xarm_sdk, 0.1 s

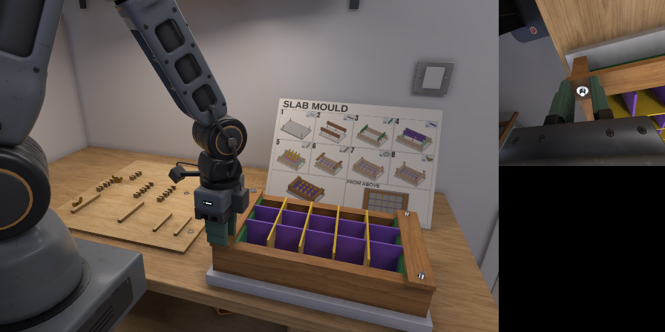R 283 -201 108, 0 0 -100, 100 -7 0, 25. Base. Camera -201 -400 463, 88 27 -39, 30 -96 1
arm.set_servo_cartesian([282.9, -201.0, 107.9, 180.0, 0.0, 86.2])
arm.set_gripper_position(225)
base.move(0.0, 0.0, 0.0)

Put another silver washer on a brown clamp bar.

arm.set_servo_cartesian([283.8, -201.4, 113.8, 180.0, 0.1, 86.1])
